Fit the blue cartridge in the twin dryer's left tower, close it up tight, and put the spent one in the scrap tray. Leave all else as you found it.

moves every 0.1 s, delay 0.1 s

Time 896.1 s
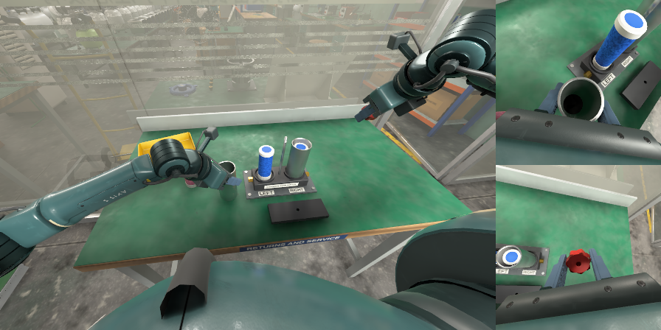C545 R575560353503579561588470536040e628538271 L487601336546576546571500430056e399573273 E486545

L508454503500500500500
L515450505
L522447508
L526449510
L528450511
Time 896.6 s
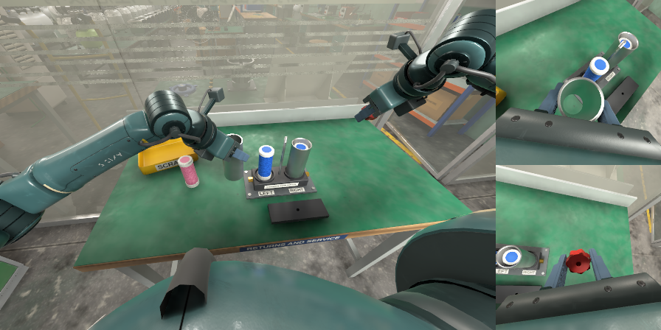C545 R575560353503579561588470535040e628537271 L496576340546576546571500430056e407560284 E486545

L528450511
L528451511
L528454511
L527465511
L525481509
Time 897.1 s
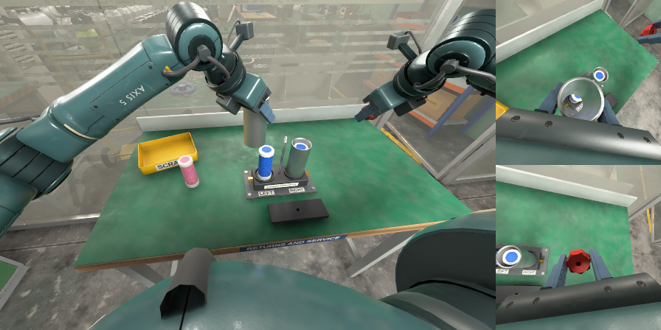C545 R575560353503579561588470535040e628537271 L510552346546576546571500429056e424544293 E486545

L518506507
L511525505
L505533502
L502528500
L500517499
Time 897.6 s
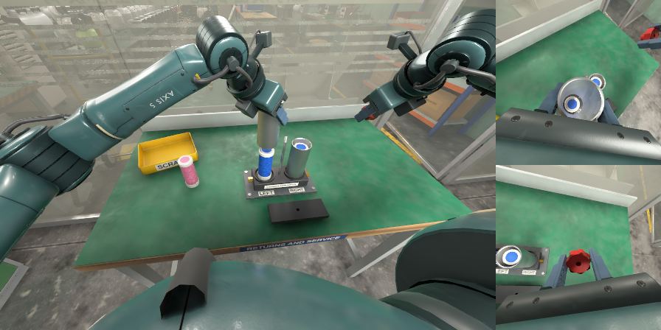C545 R575560353503579561588470536040e628538271 L516562348546575546571500430056e428549293 E486545

hold
hold
hold
hold
L500505500
L500511500
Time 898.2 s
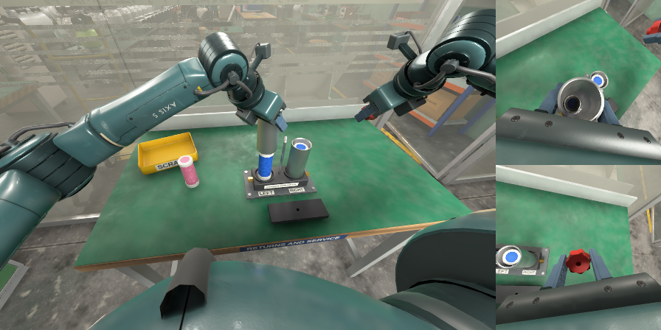C545 R575560353503579561588470536040e628538271 L516564348546575546571500430056e427550293 E486545

L500517500
L499520500
L500527500
L500534500
L500538500
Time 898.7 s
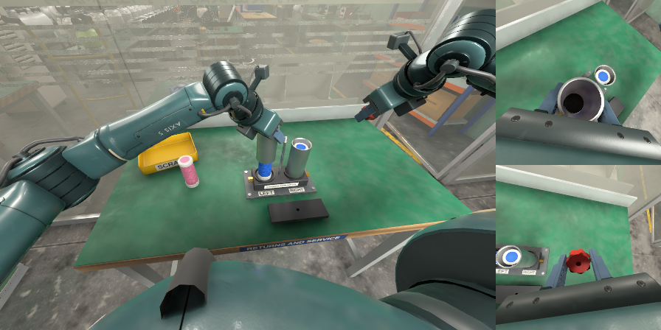C545 R575560353503579561588470536040e628538271 L516577348546576546571500430056e426557292 E486545

L499537500
L500530499
L500522499
L500516500
L500513500
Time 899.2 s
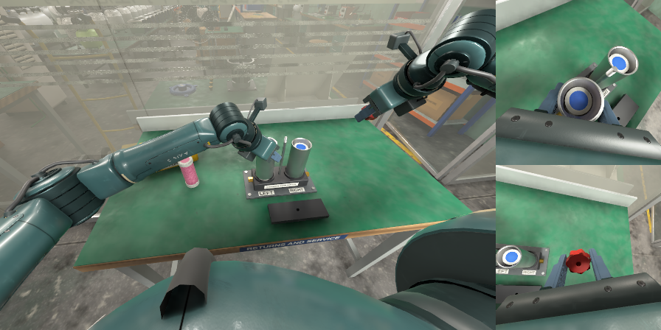C545 R575560353503579561588470536040e628538271 L516592348546576546571500430056e425565289 E486545

L500507500
hold
hold
L500500500500500500500
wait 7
L500500500500500500522
hold
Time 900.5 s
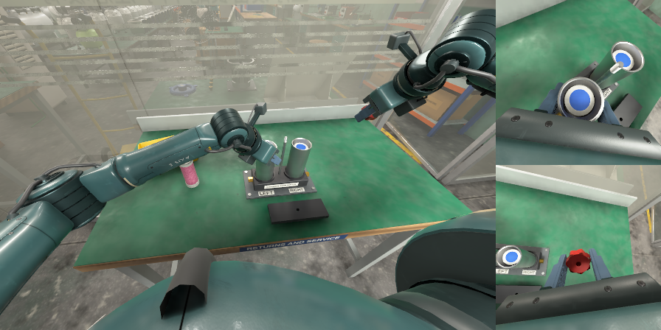C545 R575560353503579561588470535040e628538271 L516593348546575547571500430056e425565289 E486545

hold
hold
hold
hold
hold
L498492498
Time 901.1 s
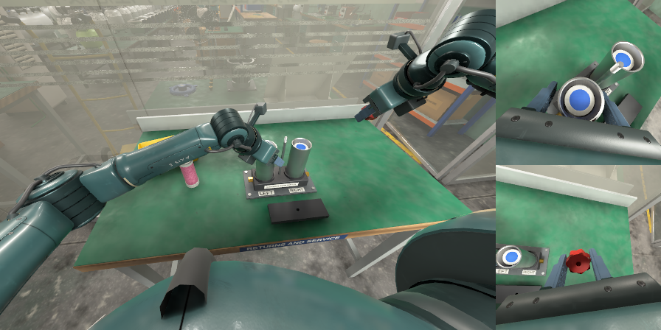C545 R575560353503579561588470536040e628538271 L516593348546575547571500430078e425565289 E486545

L496479496499500500500
L494463494
L493451493
L494447488500503500500
L497450482500507500504
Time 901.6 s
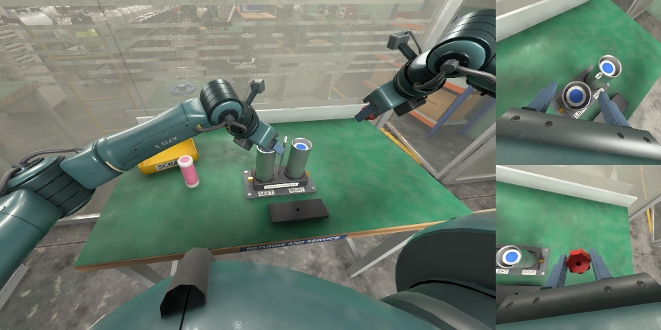C545 R575560353503579561588470536040e628538271 L514576345546576546571500429078e423559291 E486545

L502466477500511500500
L507485474500514500500
L511505473500516500500
L514519472500519499500
L516529471500520499500
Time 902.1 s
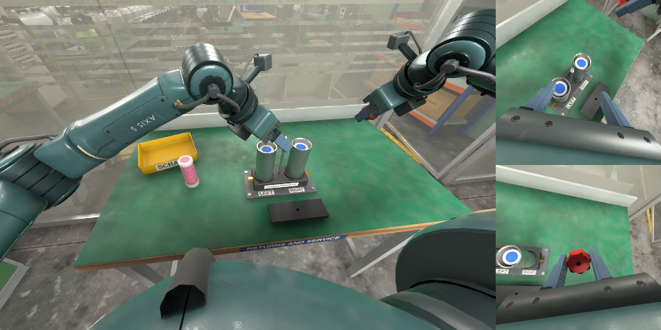C545 R575560353503579561588470536040e628538271 L517568331557575532549500413082e420555291 E486545

L516534471500520499500
L516539472500519499500
L515545474500518500500
L512551478500515500500
L509553484500511499500
